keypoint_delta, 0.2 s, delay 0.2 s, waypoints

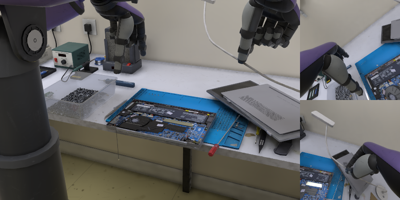R 273 327 955, -25 96 14, 59 4 80, 0, tips 27 73 216, 30 90 218, 11 76 121, -17 70 109, -37 70 98. L -80 399 1168, 0 100 1, -42 1 -91, 120, tips 26 19 216, 27 -179 219, 11 -76 130, -17 -70 116, -38 -68 104. Camera 577, -1 44 90, 100 3 0

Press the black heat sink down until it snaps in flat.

R479537516519506484525506491t500502500i500499499m500501495r499502495l500501496 L501500500500500504496502496t501500500i500497499m500500500r500500500l501500500
